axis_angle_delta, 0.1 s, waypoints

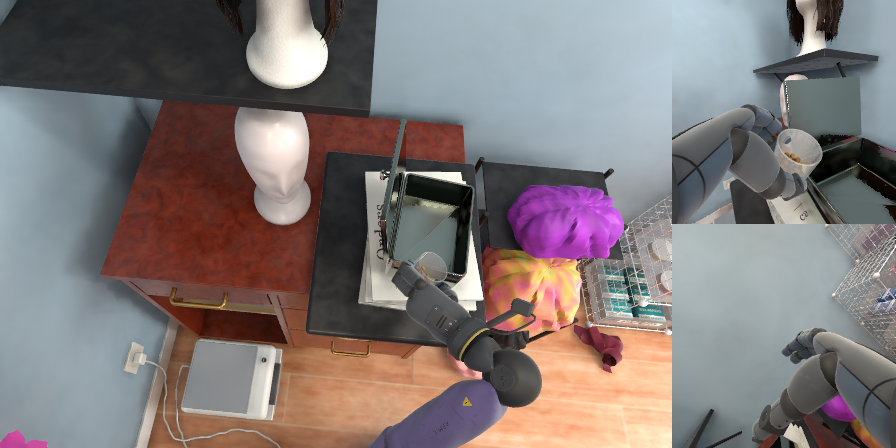R 494 -165 1123, 71 71 1, 70 -70 -11, 83, tips 17 -11 104, 26 92 107, 7 92 107. L 513 167 956, 71 7 -70, -21 -93 -30, 43, tips 17 -8 106, 26 -67 106, 7 -67 106. Camera 273 307 1601, 45 1 -89, 9 -100 3

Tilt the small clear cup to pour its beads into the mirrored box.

right position: 0.0 0.0 0.0
left position: 0.3 -0.1 0.1; rotation: 0.89 0.44 -0.15 1.7; gripper: 2.8; thumb: 0.3 -1.5 -0.1; index: 0.0 1.0 -0.2; middle: 0.0 0.5 -0.1
